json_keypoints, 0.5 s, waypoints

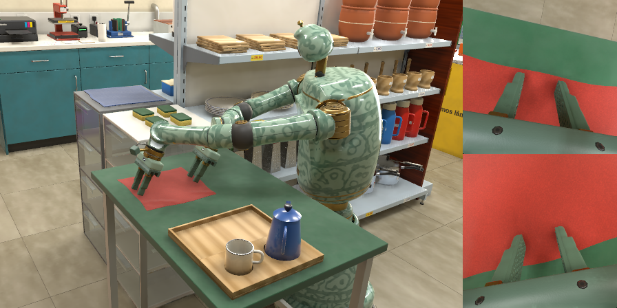R 570 143 819, 44 25 -86, 48 -88 -1, 40. L 753 261 816, 36 24 -90, 55 -84 0, 40. Base. Camera 488 1672 1544, -3 -92 -38, -100 1 6
{"right": {"points": [517.5, 112.6, 922.5, 555.6, 168.8, 819.1, 584.4, 116.4, 818.6]}, "left": {"points": [710.5, 232.3, 924.7, 769.9, 235.6, 816.2, 736.8, 286.1, 816.5]}, "base": [0.0, 0.0, 0.000]}

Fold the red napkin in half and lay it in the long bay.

{"right": {"points": [518.6, 113.0, 918.7, 556.7, 169.1, 815.3, 585.5, 116.8, 814.7]}, "left": {"points": [711.2, 233.1, 921.8, 770.6, 236.5, 813.3, 737.6, 287.0, 813.5]}, "base": [0.0, 0.1, 0.000]}
